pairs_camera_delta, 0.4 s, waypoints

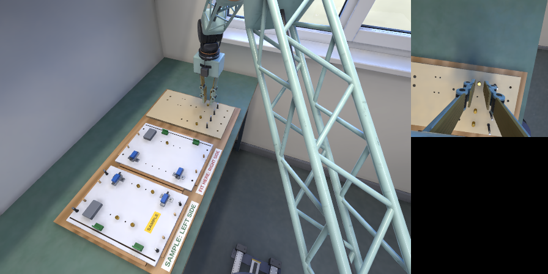R 14 -199 1031, -1 64 77, 93 29 -24, 26. Camera 750, 0 -63 -78

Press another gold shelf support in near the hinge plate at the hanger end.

position x=+0 y=+4 z=+5 rotation rx=+0.7 ry=+0.2 rz=-0.2
